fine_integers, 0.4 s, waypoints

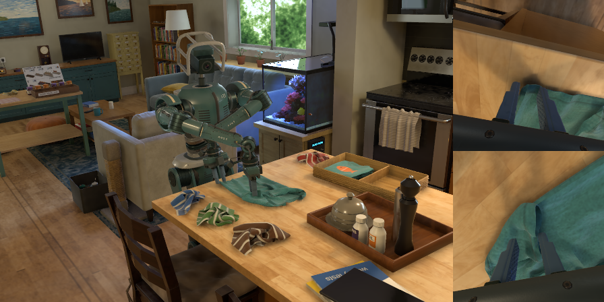R 570 -124 37, 10 1 -99, -90 42 -9, 30. L 343 -135 21, 24 5 -97, 0 100 5, 26. Base. Camera 1931 -1220 843, -77 55 -33, 59 80 -5
57046,-12437,3653,-16363,25694,-686,2982,34287,-13535,2129,129,29034,679,2621,0,0,0

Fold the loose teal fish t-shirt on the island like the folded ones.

57046,-12437,7653,-16274,25681,-825,2982,34287,-13535,6129,46,29014,522,2622,8,-13,1
